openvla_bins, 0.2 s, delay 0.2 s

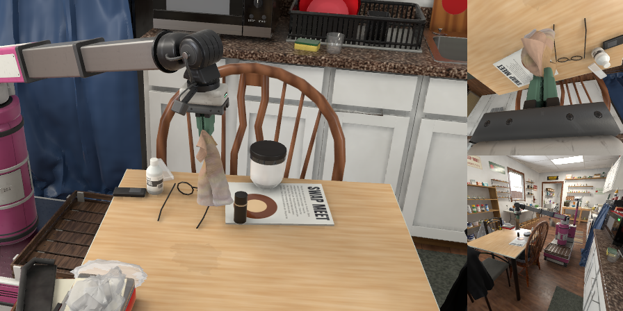R -60 -58 1234, 3 88 48, -96 -10 25, 2. Camera 1533, 3 -89 -46

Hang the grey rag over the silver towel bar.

157 108 142 133 125 112 0
